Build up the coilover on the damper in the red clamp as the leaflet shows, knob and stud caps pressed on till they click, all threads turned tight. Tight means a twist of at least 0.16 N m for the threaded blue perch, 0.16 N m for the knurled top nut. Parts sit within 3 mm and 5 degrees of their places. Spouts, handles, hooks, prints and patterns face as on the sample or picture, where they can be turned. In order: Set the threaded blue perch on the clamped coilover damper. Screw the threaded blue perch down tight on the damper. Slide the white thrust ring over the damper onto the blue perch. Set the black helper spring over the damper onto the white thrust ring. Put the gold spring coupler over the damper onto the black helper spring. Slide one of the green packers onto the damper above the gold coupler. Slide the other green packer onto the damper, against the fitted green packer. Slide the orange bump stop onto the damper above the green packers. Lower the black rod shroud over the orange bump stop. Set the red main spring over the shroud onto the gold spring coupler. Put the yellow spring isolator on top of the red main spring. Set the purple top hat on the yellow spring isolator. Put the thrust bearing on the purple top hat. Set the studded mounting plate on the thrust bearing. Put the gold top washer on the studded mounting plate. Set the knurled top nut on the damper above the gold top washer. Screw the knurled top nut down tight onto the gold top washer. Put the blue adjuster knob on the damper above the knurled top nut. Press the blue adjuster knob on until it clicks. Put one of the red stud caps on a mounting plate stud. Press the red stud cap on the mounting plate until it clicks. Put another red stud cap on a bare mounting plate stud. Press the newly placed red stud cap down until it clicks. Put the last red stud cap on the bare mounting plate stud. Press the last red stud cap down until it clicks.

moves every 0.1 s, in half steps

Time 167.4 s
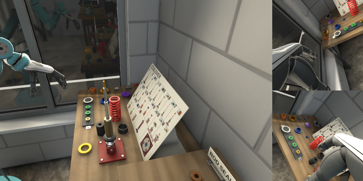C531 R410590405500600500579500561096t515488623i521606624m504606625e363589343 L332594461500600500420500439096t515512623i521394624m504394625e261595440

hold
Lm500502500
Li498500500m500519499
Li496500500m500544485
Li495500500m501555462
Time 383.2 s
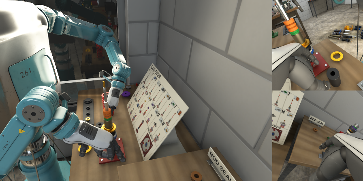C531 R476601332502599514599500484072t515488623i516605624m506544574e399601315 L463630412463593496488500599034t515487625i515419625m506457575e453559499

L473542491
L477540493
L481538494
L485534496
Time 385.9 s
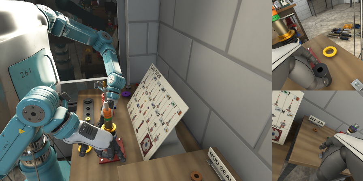C531 R476601332502599514599500484072t515488623i516605624m506544574e399602315 L456642410463593496488500599020t515478624i516430625m506457567e451566496

L504440498500502500500m500500497e512466513
L504418496500506500500e513460513
L505402493500510500500e517454508
L507394489500514500500m500499498e519452504
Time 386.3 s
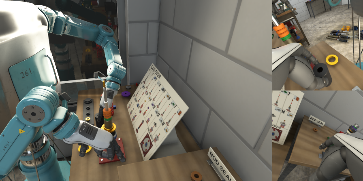C531 R476601332502599514599500484072t515488623i516605624m506544574e399602315 L457626409463593497492500600020t515478624i516430625m506457564e454557498

L509388489500514500500e520450498
L507388489500514502500e520450496
L507386489500514502500
L507388489500514502500
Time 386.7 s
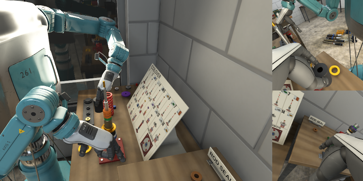C531 R476601332502599514599500484072t515488623i516605624m506544574e399602315 L459602407463593501502500600020t515478624i516430625m506456563e458547498

L507388489500514500500
L507388489500514500500e520450480
L507386489500516500500e520446478
L507386489500514502500e519448472
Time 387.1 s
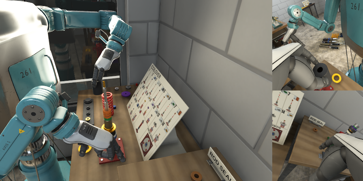C531 R476601332502599514599500484072t515488623i516605624m506544574e399601315 L460578405464593505513500599020t515478624i516430625m506456563e462536494

L510390485500514502500e519450468
L516392480500514500500e520450460
L526406463500514500500e525454439
L544426441500510500500
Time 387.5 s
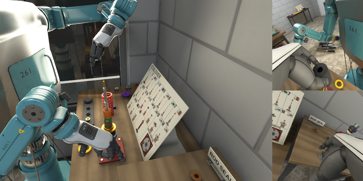C531 R476601333502599513599500484072t515488623i516605624m506544574e399601315 L464556400464593509523500597020t515478624i516430625m506456563e466526485

L550452424500512500500
L539480417500520500500
L524506431500520500500
L512526460500512500500
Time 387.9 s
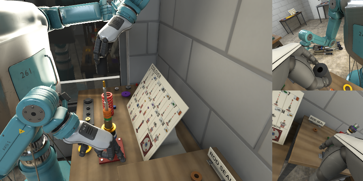C531 R476601332502599514599500484072t515488623i516605624m506544574e399602315 L472550385465593513535500594020t515478624i516430625m506456563e471523463

L505528487
L500516498500502498500
hold
hold
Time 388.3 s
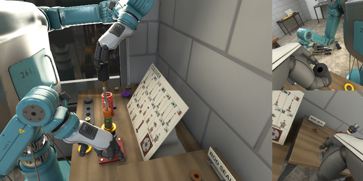C531 R476601332502599514599500484072t515488623i516605624m506544574e399602315 L472554383466593514537500593020t515478624i516430625m506456563e472525460

hold
L502516502e499502506
L502534502
L500558500
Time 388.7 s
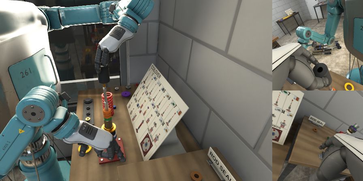C531 R476601332502599514599500484072t515488623i516605624m506544574e399601315 L472556383466593514537500593020t515478624i516430625m506456563e472526461

L500576500
L500588500
L500590502e499544506
L500590500e498538502
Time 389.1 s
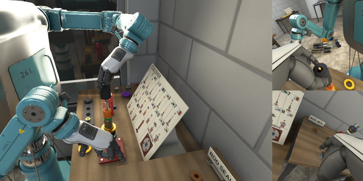C531 R476601332502599514599500484072t515488623i516605624m506544574e399601315 L472572383465593514537500593020t515478624i516430625m506456563e472535462

L500586500
L500572500
L500552500
L500526500
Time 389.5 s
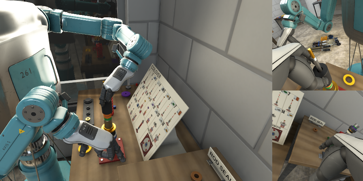C531 R476601332502599514599500484072t515488623i516605624m506544574e399601315 L472590383465593514537500593020t515478624i516430625m506456563e471543462

L500508500
L500500500
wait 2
L500506500
L500512500
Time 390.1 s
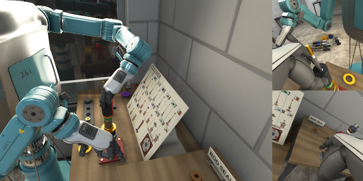C531 R476601332502599514599500484072t515488623i516605624m506544574e399601315 L472591383466593514537500593020t515478624i516430625m506456563e471544462

L500522498
L500530500
L500532500
L500528500
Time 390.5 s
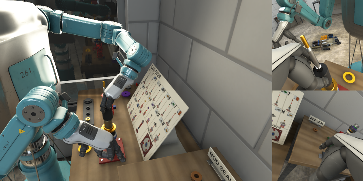C531 R476601332502599514599500484072t515488623i516605624m506544574e399602315 L472597383466593514537500593020t516478624i516430625m506456563e470547461

L500522500
L500518500t502485497i502515497m500499500
Lt500495499i500505499m500499500
Lt500501500i500499500m500501500
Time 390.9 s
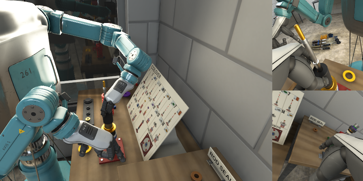C531 R476601332502599514599500484072t515488623i516605624m506544574e399601315 L472600383466593514537500593021t516478624i516429625m506455563e470549461

Lt500501500i500499500m500501500
Lt500502500i500499500
Lt500502500i500498500
Lt500504500i500495500m500500502
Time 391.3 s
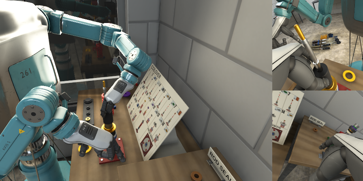C531 R476601332502599514599500484072t515488623i516605624m506544574e399601315 L472600383466593514537500593024t516480624i515427626m506456563e470549461

Lm500501506
Lm500500507
Lm500500506
Lm500500506
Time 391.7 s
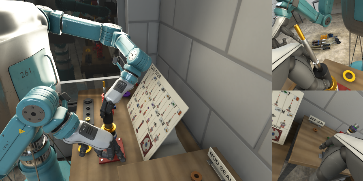C531 R476601332502599514599500484072t515488623i516605624m506544574e399601315 L472600383466593514537500593029t516483624i515423626m506456570e470549461

hold
hold
L508480497e504484496
L515458494e507472491
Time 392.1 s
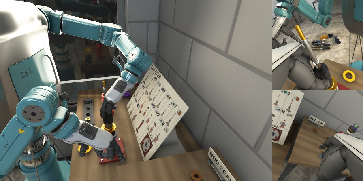C531 R476601332502599514599500484072t515488623i516605624m506544574e399601315 L473599383466593514537500593029t516484624i515422626m506457574e470548461

L525438491500498502500e507464487
L532434498500496502500t500503500i500497500
L543458527501488506500t500509500i500492500
L549494561503478510500t500514500i500487500
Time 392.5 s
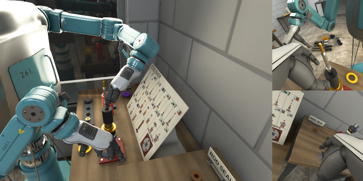C531 R476601332502599514599500484072t515488623i516605624m506544574e399601315 L478588383465593513535500594031t515485624i515421626m506457574e471542460

L546522583503472512500i500489500
L535532593503474510500e486516576
L513536597503478508500e480514587
L493536597501482506500e471514596
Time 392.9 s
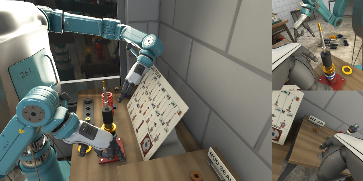C531 R476601332502599514599500484072t515488623i516605624m506544574e399601315 L486593402455589507515500599050t516498624i515408626m506457574e468545476

L479534597500486504500e463512597
L471532598500490502500
L469530598500490502500
L469532596500488504500
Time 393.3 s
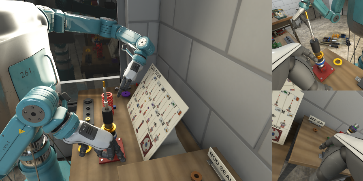C531 R476601332502599514599500485072t515488623i516605624m506544574e399601315 L481600423453588503506500600051t516498624i515408626m506457574e459548496

L468534594501484506500
L468538592501478506500e438498573
L470540590501474506500
L473538582499474506500
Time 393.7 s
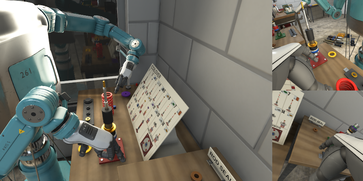C531 R476601332502599514599500485072t515488623i516605624m506544574e399601315 L474608442450586495490500600051t516498624i515408626m506457574e446548512

L479530563499478506500
L487522542500484504500
L494512521
L499504506500498502500
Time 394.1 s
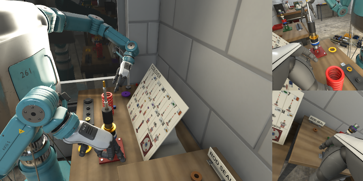C531 R476601332502599514599500484072t515488623i516605624m506544574e399602315 L471612452448585489478500598051t516498624i515408626m506457574e438548518

L500500500
hold
hold
L485514494
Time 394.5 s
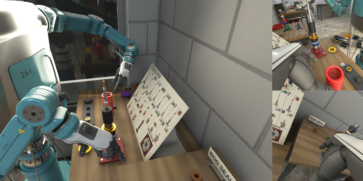C531 R476601332502599514599500484072t515488623i516605624m506544574e399601315 L471613452448584488478500598051t516498624i515408626m506457574e438548518

L473528489
L466536488
L469536489
L475534491
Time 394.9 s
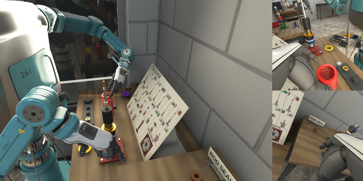C531 R476601332502599514599500484072t515488623i516605624m506544574e399601315 L464620450448584489478500598051t516498624i515408626m506457574e436550519

L481530494
L485528496
L488526497
L492516499
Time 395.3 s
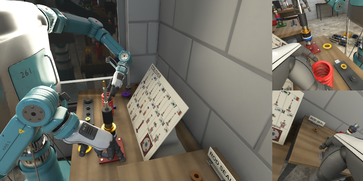C531 R476601332502599514599500484072t515488623i516605624m506544574e399601315 L461626449448584488478500598051t516498624i515408626m506457574e436553518

hold
L500500500
Lt500496500i500502500
Lt500494500i500504500
Lt500494500i500504500
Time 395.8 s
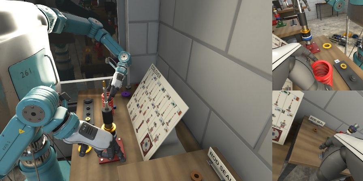C531 R476601332502599514599500484072t515488623i516605624m506544574e399601315 L461626449448584488478500598045t515494624i515411626m506457574e435553518

Lt500494500i500504500
Lt500495500i500504500
Lt500495500i500504500
Lt500496500i500504500
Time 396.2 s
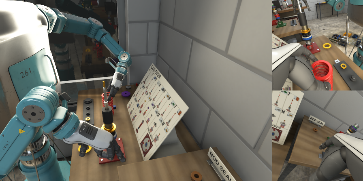C531 R476601332502599514599500484072t515488623i516605624m506544574e399601315 L461626449448584488478500598037t516488624i515416626m506457574e435553518

Lt500496500i500504500
Lt500501500i500505500
Li499500500
Lt500491499i501509499m500500499
Lt501480497i502519497m500500497
Lt502473495i503526495
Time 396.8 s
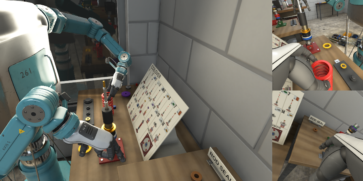C531 R476601332502599514599500484072t515488623i516605624m506544574e399601315 L461626449448584489478500598033t516486624i515420625m506457573e435553518

Lt501475495m500500497
Lt500472494i502525494m500500497
Lm500500497
Lm500500497
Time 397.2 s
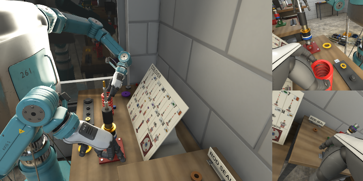C531 R476601332502599514599500484072t515488623i516605624m506544574e399601315 L461626449447584489479499598029t517484624i514424625m506457568e436553518

Lm500500497
L500488500
L500468500t499473494i504524495m500500497
L502446496e493472513
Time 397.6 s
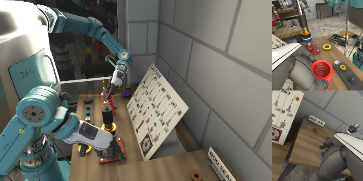C531 R476601332502599514599500484072t515488623i516605624m506544574e399602315 L461622449448584489478500598029t514483624i514423625m506457565e435552519

L503432490e495468513
L503426475500496500500t503474494m500499499e499472508
L507424455500490500500e504476504
L507422439498486500500
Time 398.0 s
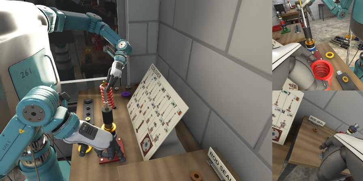C531 R476601333502599514599500484072t515488623i516605624m506544574e399601315 L462607442448585486474500597029t513483624i515423625m506456563e435546521

L510420428498486500500
L510418424500486500500
L510418424500484500500t505474494i503525494m500499499
L512416430498482500500
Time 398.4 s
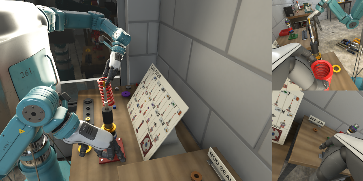C531 R476601332502599514599500484072t515488623i516605624m506544574e399602315 L464590426450585481464499593029t514483624i515423625m506455563e440542518

L515410438498480500500e530470481
L521404451500480500500e526462485
L524400465500478500500e519458490
L528396481498476500500e508458497
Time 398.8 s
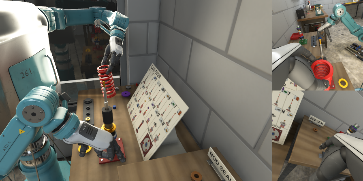C531 R476601332502599514599500484072t515488623i516605624m506544574e399602315 L468570416454585474450500586029t515483624i515423625m506455562e446535514

L532394496498474500500e500456500
L532394500498474500500e500456498
L532396494500474500500
L523404471500476500500
